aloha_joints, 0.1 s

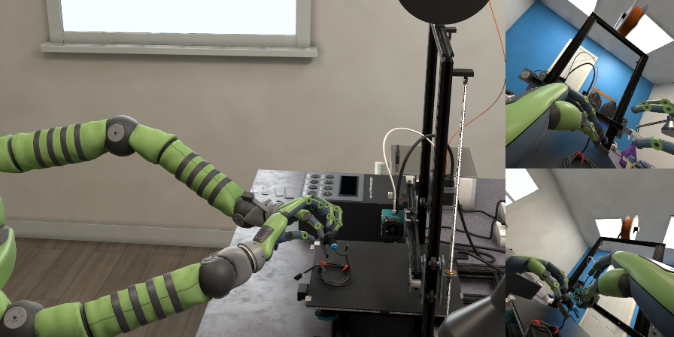R joints 27 96 105 53 -42 27 -81, 949 -81 961, 65 61 -45, 25 38 89, 47, tips 16 44 145, 23 106 144, 6 106 144. L joints 0 71 7 53 138 40 -112, 975 16 936, 53 -83 -17, -76 -38 -53, 10, tips 13 -31 146, 25 -55 142, 6 -57 144. Torso joints 336. Camera 1066 -1643 1732, -14 92 -36, 99 14 -1
[-0.002, 1.235, 0.129, 0.931, 2.405, 0.703, -1.963, 0.09, 0.013, -0.031, 0.146, 0.025, -0.055, 0.142, 0.006, -0.057, 0.144, 0.473, 1.675, 1.836, 0.925, -0.725, 0.465, -1.415, 0.40, 0.016, 0.044, 0.145, 0.023, 0.106, 0.144, 0.006, 0.106, 0.144, 0.336]

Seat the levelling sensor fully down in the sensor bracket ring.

[-0.002, 1.190, 0.162, 0.985, 2.489, 0.570, -1.893, 0.00, 0.016, -0.049, 0.145, 0.022, -0.044, 0.138, 0.005, -0.047, 0.139, 0.473, 1.675, 1.836, 0.925, -0.725, 0.465, -1.414, 0.40, 0.016, 0.044, 0.145, 0.023, 0.106, 0.144, 0.006, 0.106, 0.144, 0.336]
